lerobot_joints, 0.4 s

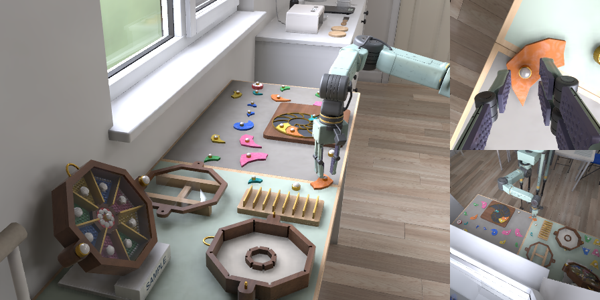R joints 11 100 -88 105 -80 89 -32, 587 330 46, 0 0 -100, 80 60 0, 30. Torso joints 572. Base. Camera 293 1614 756, 39 -80 -45, -90 -43 0
{"j1.pos": 10.5, "j2.pos": 99.7, "j3.pos": -88.4, "j4.pos": 105.1, "j5.pos": -80.2, "j6.pos": 89.3, "j7.pos": -32.4, "grip.pos": 25, "t1.pos": 571.9, "forward.pos": 0.0, "left.pos": 0.0, "turn_left.pos": 0.0}

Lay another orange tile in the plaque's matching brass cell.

{"j1.pos": 10.8, "j2.pos": 99.1, "j3.pos": -89.2, "j4.pos": 105.4, "j5.pos": -81.0, "j6.pos": 88.5, "j7.pos": -32.4, "grip.pos": 25, "t1.pos": 571.9, "forward.pos": 0.0, "left.pos": 0.0, "turn_left.pos": 0.0}
